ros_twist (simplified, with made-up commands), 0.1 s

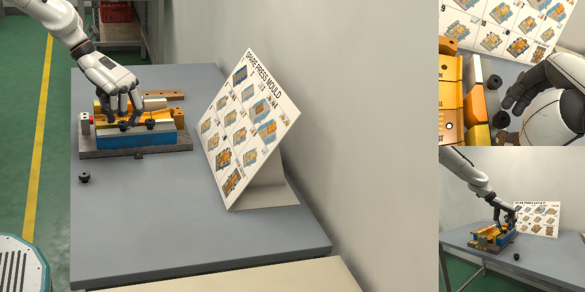R 585 -157 113, 2 -2 -100, 83 -56 3, 35, tips 21 39 176, 34 94 178, 9 95 178, -14 58 92, -30 56 84. Base. Camera 517 -1343 750, 25 82 -52, 97 -25 6

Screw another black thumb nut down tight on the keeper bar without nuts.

twist: {linear: {x: -0.167, y: -0.184, z: 0.016}, angular: {x: 0.00, y: 0.00, z: -0.96}}
gripper: {position: 0.035}
thumb: {thumb_x: 0.000, thumb_y: 0.000, thumb_z: 0.000}
index: {index_x: 0.000, index_y: 0.000, index_z: 0.000}
middle: {middle_x: 0.000, middle_y: 0.000, middle_z: 0.000}
ring: {ring_x: 0.000, ring_y: 0.000, ring_z: 0.000}
little: {little_x: 0.003, little_y: -0.003, little_z: 0.009}
cmd_vel: {linear: {x: 0.000, y: 0.000}, angular: {z: 0.00}}
